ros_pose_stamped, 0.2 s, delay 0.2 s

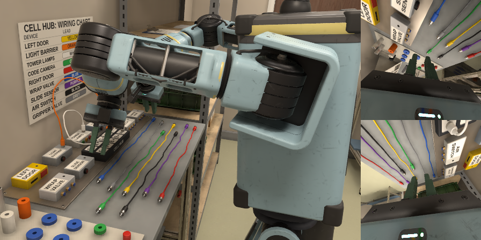R 489 -192 128, 10 -48 -87, 99 8 7, 20. L 449 191 128, -7 51 -86, -90 -41 -17, 20. Base. Camera -64 846 546, 35 -86 -36, -91 -40 6
right_pose: {position: {x: 0.4890, y: -0.1917, z: 0.1282}, orientation: {x: 0.662, y: 0.705, z: -0.146, w: 0.208}}
right_gripper: {position: 0.0203}
left_pose: {position: {x: 0.4488, y: 0.1913, z: 0.1285}, orientation: {x: -0.821, y: 0.505, z: 0.169, w: 0.205}}
left_gripper: {position: 0.0203}
base: {forward: 0.0000, left: 0.0000, turn_left: 0.000}

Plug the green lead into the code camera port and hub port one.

right_pose: {position: {x: 0.4608, y: -0.2196, z: 0.0615}, orientation: {x: 0.592, y: 0.696, z: -0.257, w: 0.314}}
left_pose: {position: {x: 0.3959, y: 0.2278, z: 0.0618}, orientation: {x: -0.718, y: 0.567, z: 0.308, w: 0.261}}
base: {forward: -0.0001, left: 0.0000, turn_left: 0.000}
